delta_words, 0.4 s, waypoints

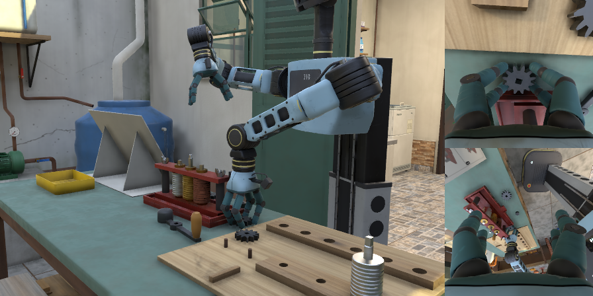R -41 44 1406, 19 96 -22, 93 -10 34, 112, tips 19 -66 131, 19 66 131, -19 66 131, -19 -66 131. L 55 349 1035, 0 100 0, -73 0 -68, 32, tips 19 24 130, 19 -25 130, -19 -25 130, -19 24 130. Base. Camera 363, 0 15 99, 100 0 0

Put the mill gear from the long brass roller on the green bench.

R left 10 down 19 near 28 tipaway 10 ccw 24 tipleft 13t500500500i500500500m500500500r500500500 L down 1 near 1 tipaway 0 close 15t500487496i501521493m501523492r501478492 B500500500
